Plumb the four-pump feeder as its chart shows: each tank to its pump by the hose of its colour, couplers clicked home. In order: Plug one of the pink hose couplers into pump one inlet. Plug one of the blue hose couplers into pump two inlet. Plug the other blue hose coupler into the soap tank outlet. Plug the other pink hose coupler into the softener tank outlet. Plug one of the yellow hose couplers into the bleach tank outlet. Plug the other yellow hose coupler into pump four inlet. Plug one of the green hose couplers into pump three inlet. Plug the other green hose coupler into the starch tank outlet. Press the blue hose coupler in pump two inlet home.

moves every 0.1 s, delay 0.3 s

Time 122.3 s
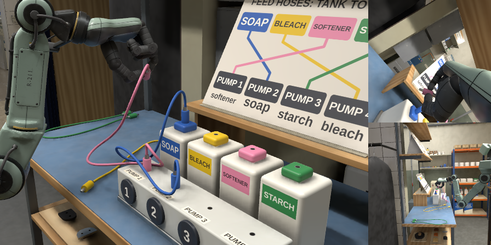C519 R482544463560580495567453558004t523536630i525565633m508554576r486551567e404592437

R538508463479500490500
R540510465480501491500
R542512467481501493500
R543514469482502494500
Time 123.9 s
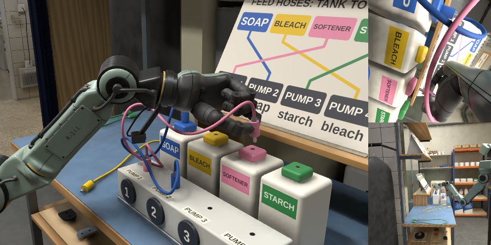C519 R535558415582531451553495585005t523536630i524565633m508555575r486552566e407591420

R500504500500500504500
R500504501500500506500
R500504501500500506500
R500504500t501513493i502484489m500500501
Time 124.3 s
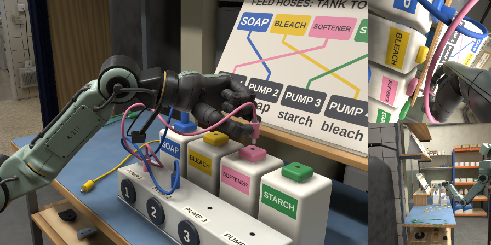C519 R535559415581533451553496585004t523536630i526565633m508554575r486552566e407591420

R500505500
R500507500
R500507500t500512494i503485490
R500507500501500500500
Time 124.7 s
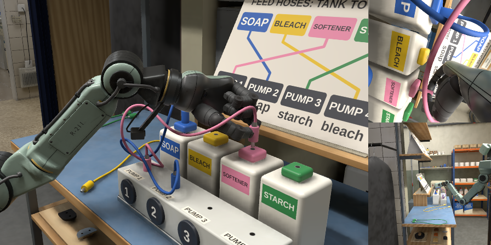C519 R535561415579538451553499585004t523536630i525565633m508554575r486552567e409589420

R500509500503500499500t501514493i504483489
R500511499504500498500t501517491i504481487
R501512498505500497500t502519490i505479485
R501513499505500498500t503521489i506477484
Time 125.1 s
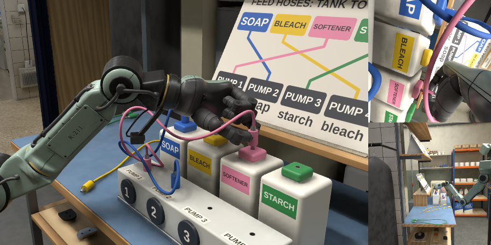C519 R534563415579537451553498585004t522536630i524565633m508554576r486552567e408590420

R501514499505500498500t504523487i506475481
R502515499504499499500t504524487i506474480
R502517499504499500500
R502517499503500500500
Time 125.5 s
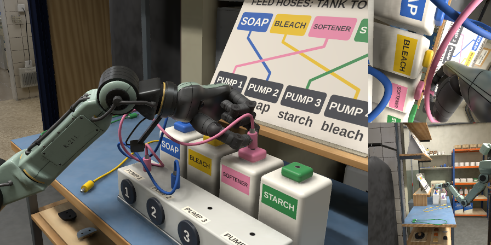C519 R534564415581537454553490584004t520537630i524565633m508554576r486552567e405593420

R503517499502500500500
R503516499
R502516499501500501500
hold
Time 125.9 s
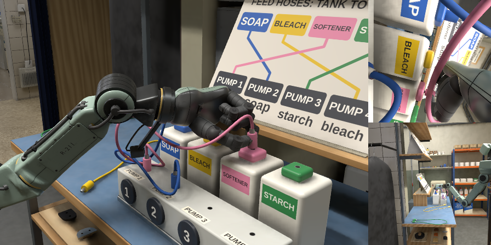C519 R534565415582536456552484584003t517538629i524566634m508554576r486552567e403594419

hold
R503515498
hold
R503515499
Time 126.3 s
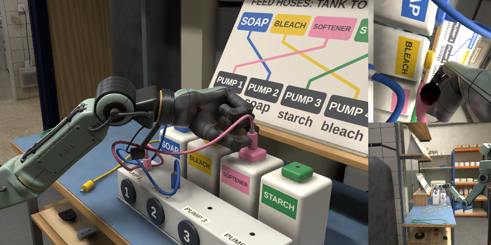C519 R534565414583536456552482584003t516538629i524566634m508554576r486552567e402595419

hold
hold
hold
R503515499504500500500
R504515499508500498500
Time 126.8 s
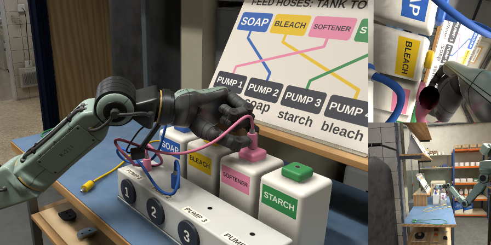C519 R534565414582536456552482584003t517538629i524566634m508554576r486552567e402595419

R504516499506499499500
hold
R504516500501500501500
hold
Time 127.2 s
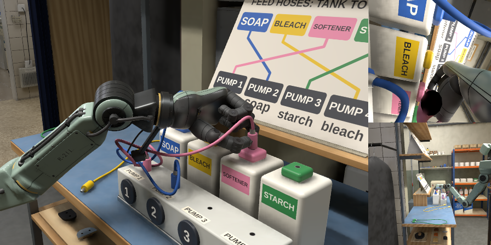C519 R534566414584536459551475582003t516538629i524566634m508554576r486552567e401595419

hold
hold
R505516500502500501500
R506516501504500500500
R506516501504499500500
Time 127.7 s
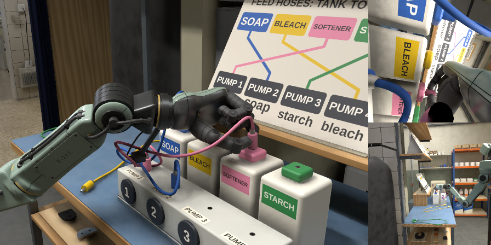C519 R534566414584536459551474582003t516538629i524566634m508554576r486552567e400596418

R506517501
hold
hold
R503509501
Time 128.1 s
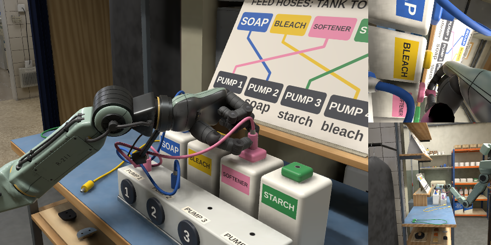C519 R534566414584537461550470581003t515538629i525566634m508554576r486552567e400596418

R502506501500500500500
R501503500
R500501500t509523488i505474481
Rt508517493i503482487m500499503r500498503
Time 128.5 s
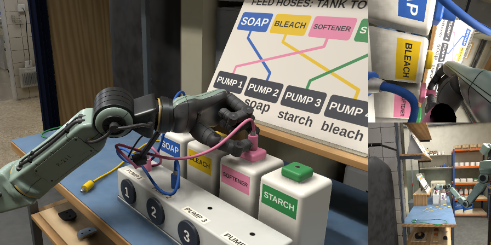C519 R534567414584537461550471581003t515538629i525566634m508554576r486552567e400596418

Rt507505498i500500494m500499507r500498506
R500501500t506497499i499513497m500497510r500496509
R500502500t506495500i498514497m499498509r500499507
Rt504495500i498512499m499500507r500499506
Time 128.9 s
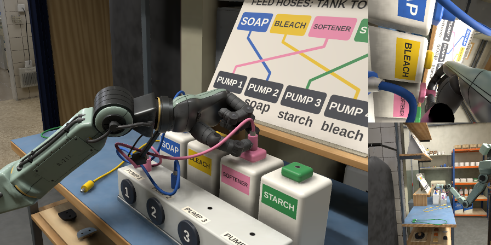C519 R534566414584537461550471581003t517538629i526566634m508553577r486551569e400596418

Rt503496500i499504499r500500504
Rt503496500i499500500
hold
R495502502
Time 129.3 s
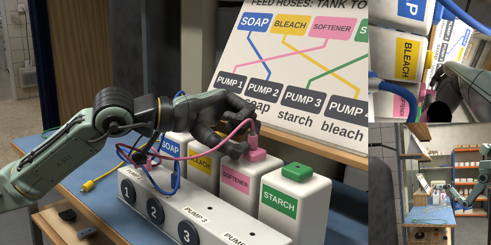C519 R534566414585536461550471581013t521534628i523580630m508551588r486549578e399596418

R489502505i500499500
R480498509t502499501
R473493513t502500501
R476489513501500500500
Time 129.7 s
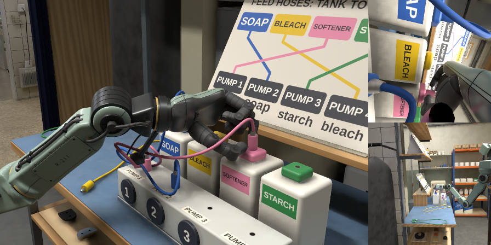C519 R532566415585536461550471581015t522532628i523580630m508552589r486549579e399596418

R482486512503498502500t500501500
R483477516507495506500t499502500
R481467521510492510500t498502500
R480462529512490512500
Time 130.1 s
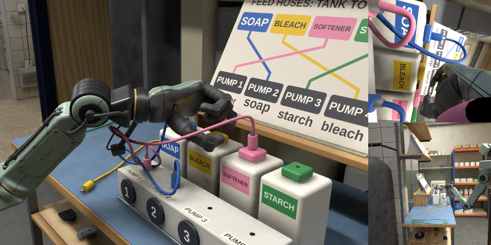C519 R522563420585537462550470581015t524532629i523579630m508552589r486549580e393600420

R481462535513489514500
R482468542512490516500
R483475547510490516500
R484485551508492516500
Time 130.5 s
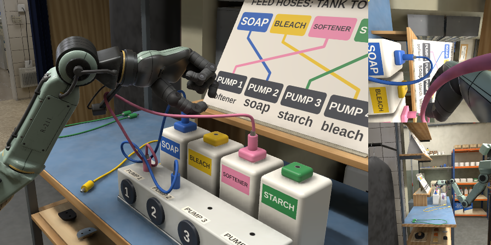C519 R515551430583551476545465582013t522533629i523579630m508552589r486549580e401595420

R485495553505495515500
R486505554501498513500
R486512554499500511500
R487520552497502510500
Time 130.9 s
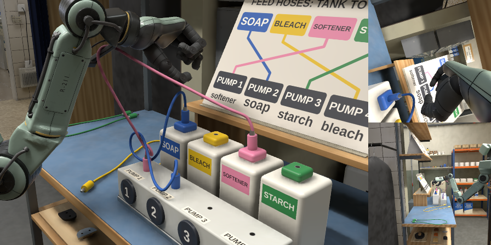C519 R507542454569573498542462582013t522533629i523579630m508552589r486549580e415584425

R487525550494504509500
R487529549492506507500
R487531549492508505500
R487534548491509504500
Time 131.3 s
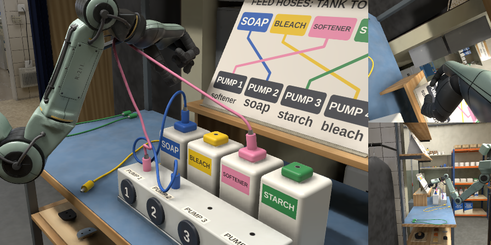C519 R502551476556583499546470584013t522533629i523579630m508552589r486549580e416582438

R487536547489510503500
R487538546487512501500
R486539548486513500500
R483541551487512499500
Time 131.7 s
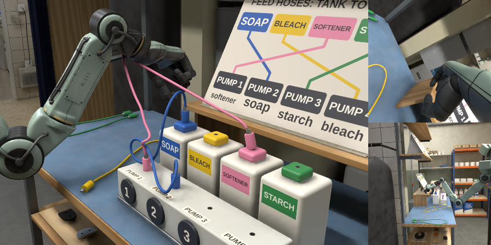C519 R499567494547588493551480584013t522534629i523579630m508552589r486549580e409586449

R493544535489511499500
R497541523493508500500
R498533516495505500500
R498523512
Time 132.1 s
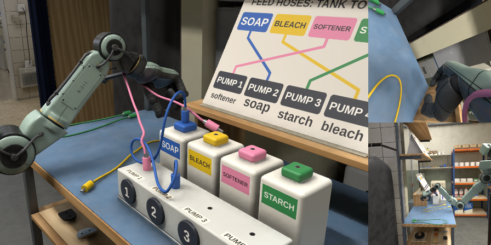C519 R494583511543588480559489580013t522534629i523579630m508552589r486549580e400589459

R497516508
R498508504
hold
R500499502
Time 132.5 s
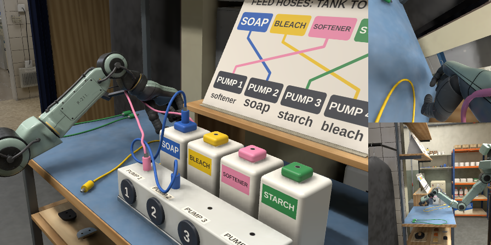C519 R494599518542587473563493577013t522534629i523579630m508552589r486549580e395591462

R499499503
hold
hold
hold
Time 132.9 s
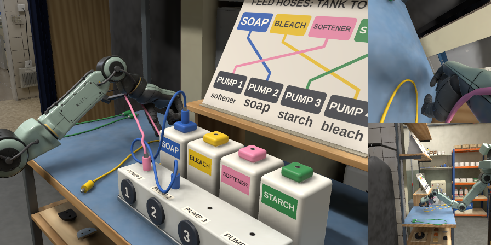C519 R494601518542586473564493577013t522534629i523579630m508552589r486549580e393592462

hold
hold
hold
hold
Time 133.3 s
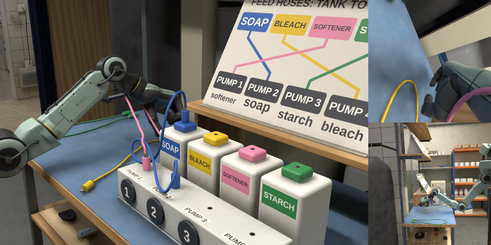C519 R494600518542586473564493577013t522534629i523579630m508552589r486549580e393592462

hold
hold
hold
hold
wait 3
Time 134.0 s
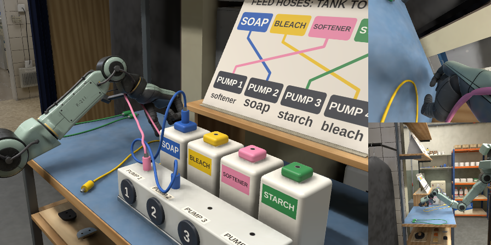C519 R494600518542586473564493577013t522534629i523579630m508552589r486549580e393592462

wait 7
R496507507498507501500
R492515512497512501500
R491518513497509501500
R492517510
R495515505
R498512502
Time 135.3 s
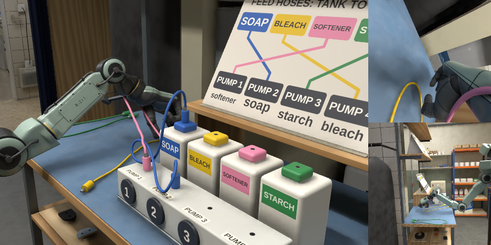C519 R492604520539587469570494572013t522534629i523579630m508552589r486549580e392592464

hold
hold
R499503502i500498500
Rt501503500i500495500
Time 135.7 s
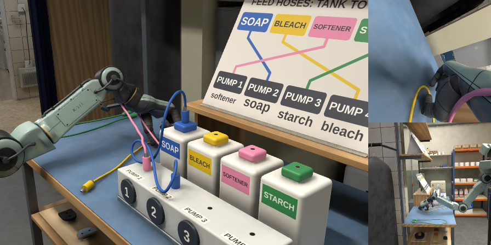C519 R490610522538587468571494570013t522534629i523579630m508552589r486549580e390593464

hold
Rt502504500i501495500
Ri500495500
hold
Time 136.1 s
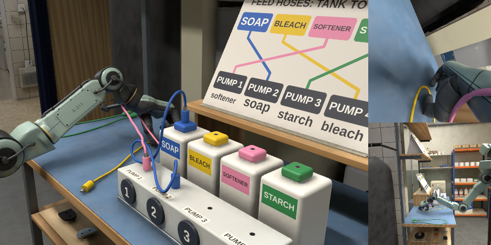C519 R490610522538587468571494570011t521534628i523578630m508552589r486549580e390593464

Rt500502501i500495501
hold
Rt500502500i500495500
Rt501503500i501495500
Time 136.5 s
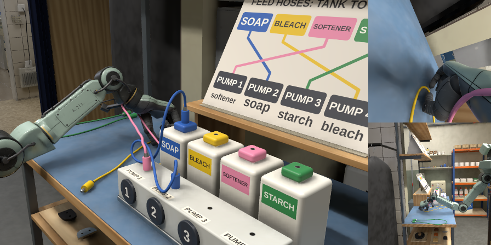C519 R490610522539587468571494570005t522538628i524573630m508552589r486549580e390593464

R499504500t501504500i501495500
Rt500504500i500495500
Rt500504500i500495500
Rt500504500
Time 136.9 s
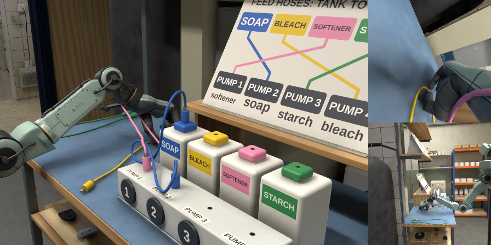C519 R490610523539587468571494570001t522541628i524569630m508552589r486549580e390593464

Rt500504500i501496500
Rt500504500i501496500
Rt500505500
Rt500505499i500495499
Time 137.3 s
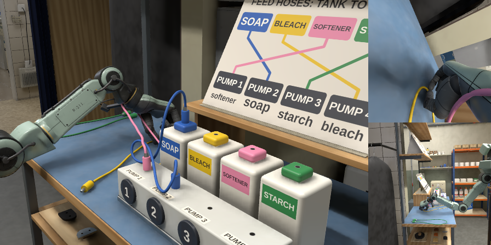C519 R490610523539587468571494570000t522545629i525565630m508552589r486549580e390593464

Rt500505497i500495498
Rt502514491i502487492m500500497r500500497
Rt504521486i505480486m500500496r500500496
Rt504523485i505478485
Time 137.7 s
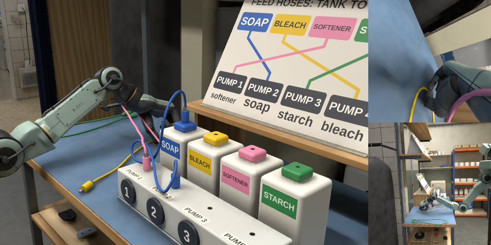C519 R490610523539587469571494570000t522547630i525564631m508552589r486549580e390593464

Rm501500496r500500497
Rm501500496r500500497
Rm500500496r500500497
Rm500500496r500501497
